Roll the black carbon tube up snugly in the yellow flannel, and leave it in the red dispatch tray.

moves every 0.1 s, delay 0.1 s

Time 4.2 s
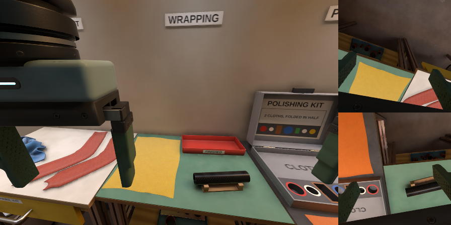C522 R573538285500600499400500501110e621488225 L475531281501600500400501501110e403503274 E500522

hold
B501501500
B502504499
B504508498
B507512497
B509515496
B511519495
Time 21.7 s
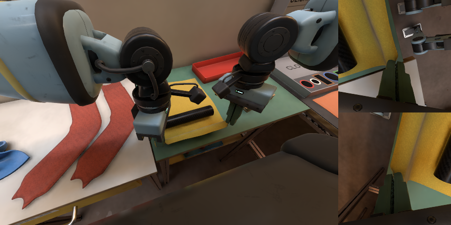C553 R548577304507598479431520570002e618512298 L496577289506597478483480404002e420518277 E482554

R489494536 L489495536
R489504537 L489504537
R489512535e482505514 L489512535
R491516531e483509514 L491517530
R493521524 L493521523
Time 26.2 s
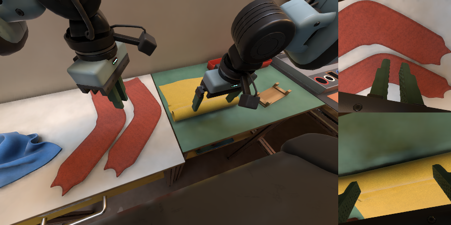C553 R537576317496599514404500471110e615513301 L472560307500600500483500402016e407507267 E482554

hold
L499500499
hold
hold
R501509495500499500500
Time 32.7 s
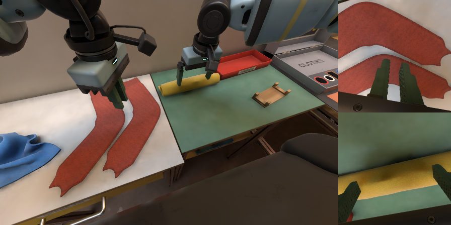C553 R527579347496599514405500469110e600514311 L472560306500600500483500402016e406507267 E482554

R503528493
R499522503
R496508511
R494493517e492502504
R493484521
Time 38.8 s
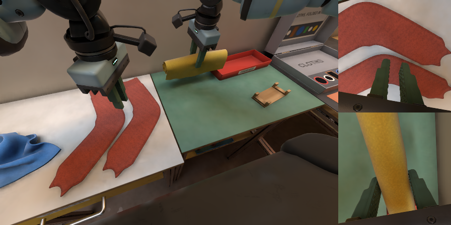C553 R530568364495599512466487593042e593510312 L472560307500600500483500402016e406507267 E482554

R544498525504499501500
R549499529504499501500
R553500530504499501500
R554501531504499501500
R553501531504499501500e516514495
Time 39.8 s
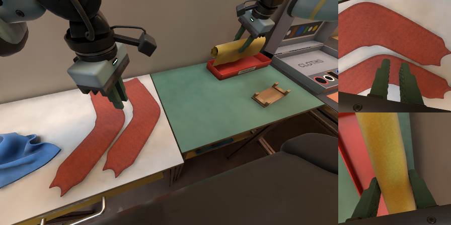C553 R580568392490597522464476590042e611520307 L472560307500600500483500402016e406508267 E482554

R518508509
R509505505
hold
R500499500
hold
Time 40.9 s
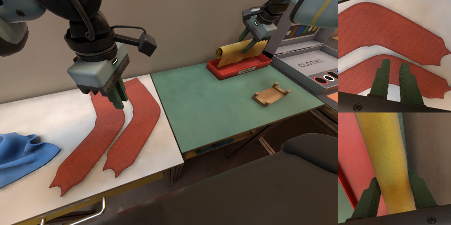C553 R585572397488594530464467587042e612522307 L472560307500600500483500402016e406508267 E482554

R498512505504500502500
R500516501501500500500
R503517495496500498500
R505516489492500497500
R505514487490500496500
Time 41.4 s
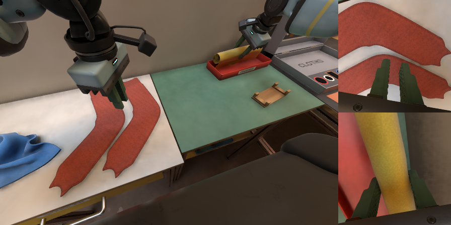C553 R586580397488594531464467587042e614525306 L472560307500600500483500402016e406508267 E482554

R505514486489500495500
R505512488490500495500
R505510490492500496500
R503507493494500498500
R502505495496500499500
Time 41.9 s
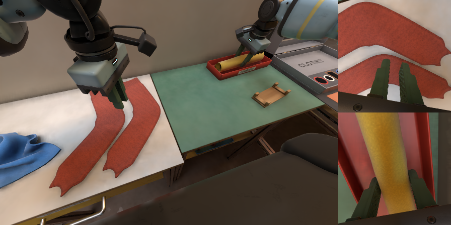C553 R589587391495599513462486592041e610526309 L472560307500600500483500402016e406508267 E482554

R501503497
hold
hold
hold
R500500500500500500514
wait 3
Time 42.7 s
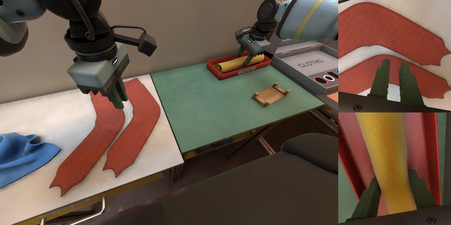C553 R589588390495599511462488592041e610527309 L472560307500600500483500402016e406508267 E482554

hold
hold
R500494500
R500485499
R501475496
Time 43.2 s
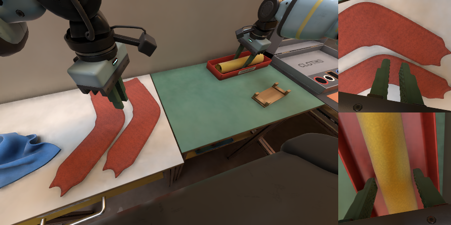C553 R589586390495599511462488592055e610526309 L472560307500600500483500402016e406508267 E482554

R502468494500500499503
R504461491500500499515e507489493
R506453486e511486488
R507453483499500500510
R506459484
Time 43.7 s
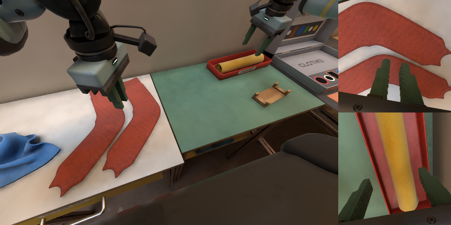C553 R591564384496599512462488592077e613519305 L472560306500600500483500402016e406507267 E482554

R504473489
R502488495
hold
hold
hold
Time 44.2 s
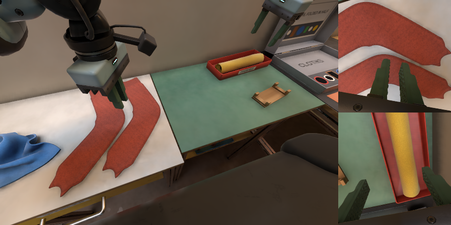C553 R592555381496599511462488592080e615515302 L472560306500600500483500402016e406507267 E482554

hold
hold
hold
hold
hold
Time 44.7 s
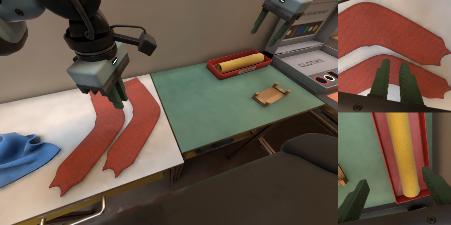C553 R592555381496599511462489592080e615515302 L472560306500600500483500402016e406507267 E482554

hold
hold
hold
hold
hold
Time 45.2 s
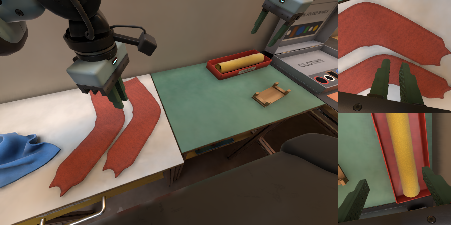C553 R592555381496599511462489592080e615515302 L472560306500600500483500402016e406507267 E482554

done
